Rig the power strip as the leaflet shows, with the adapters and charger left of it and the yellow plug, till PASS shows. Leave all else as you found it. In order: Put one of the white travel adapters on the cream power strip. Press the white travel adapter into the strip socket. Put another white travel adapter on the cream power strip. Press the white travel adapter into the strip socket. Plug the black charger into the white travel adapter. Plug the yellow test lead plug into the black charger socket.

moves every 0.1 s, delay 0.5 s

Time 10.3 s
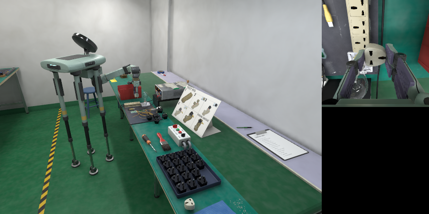C526 R437677697499600503470497595040e405633777

R500508500
hold
hold
hold
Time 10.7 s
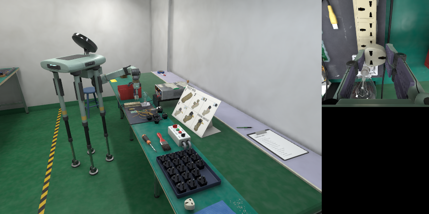C526 R437682691499600503470497595040e407635773

R500503499500501500500
R500507499
R500506499500501499500
hold
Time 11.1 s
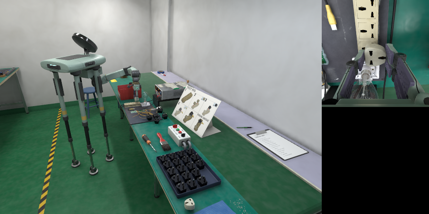C526 R437684691499600503470497595040e407636773

hold
R500505500
R500510500
R500513500
R500516500
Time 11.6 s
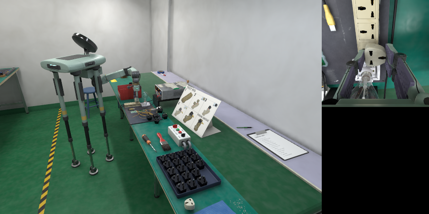C526 R437686691500600503471497596040e407637774

R500518500
R500520500
R500520500
hold
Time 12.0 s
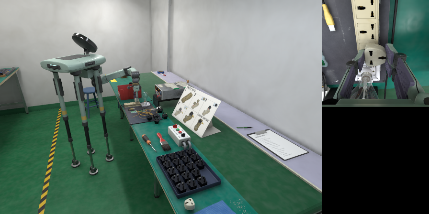C526 R437688691500600503471497596040e407638774

hold
hold
R500509500
R500505500
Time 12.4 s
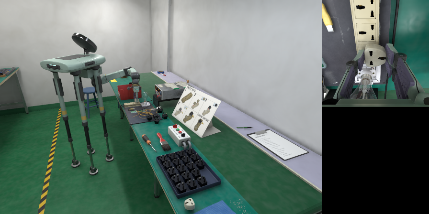C526 R437690691501600502471498596041e408639774

R500500500
R500497500
R500496500
R500496500500500501500
hold
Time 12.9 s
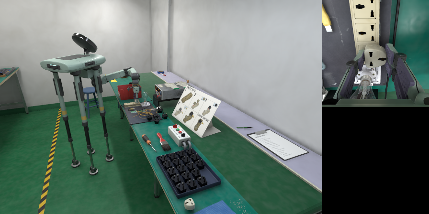C526 R437690691501600503471498596040e408639774

hold
R500496500500500501511
hold
hold
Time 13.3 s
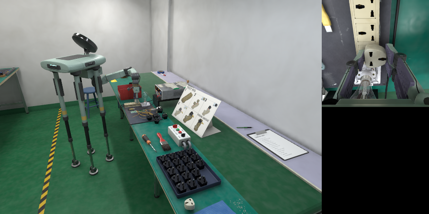C526 R437690691500600503471497596040e408639774

R500501500500500500500
hold
hold
hold
